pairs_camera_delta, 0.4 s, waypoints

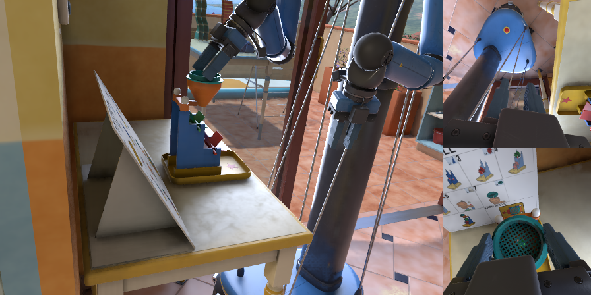R -45 -198 934, -65 76 9, -33 -39 86, 80. L 283 -13 871, -11 81 57, -99 -6 -10, 27. Base. Camera 471, 9 -92 -39

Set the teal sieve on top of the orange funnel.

R: position x=+0 y=+0 z=+0 rotation rx=-0.1 ry=+0.0 rz=-0.1 grip=+14 | L: position x=+0 y=+0 z=+0
